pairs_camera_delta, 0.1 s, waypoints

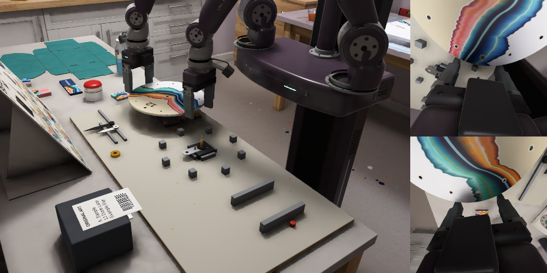R -218 -170 1205, -5 85 52, -61 38 -69, 81. L -17 -82 1076, -2 86 50, 61 -39 69, 80. Base. Camera 562, 3 -86 -51

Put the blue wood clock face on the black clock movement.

R: position x=+35 y=+15 z=-41 rotation rx=-0.6 ry=+1.1 rz=-0.6 grip=-1 | L: position x=+12 y=+16 z=-49 rotation rx=+0.7 ry=+0.0 rz=+1.0 grip=-1 | base forward=+1 left=+1 turn_left=+0.0
